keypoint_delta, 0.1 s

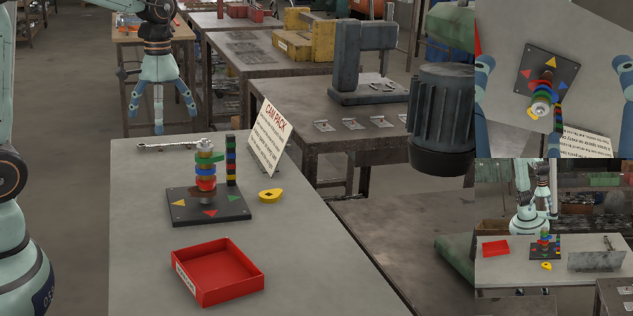R -176 395 1211, 0 100 0, -6 0 100, 142, tips 0 -82 147, 71 41 147, -71 41 147. Base. Camera 640, 0 38 92, 100 0 0

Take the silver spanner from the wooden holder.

R499500500 B525530529
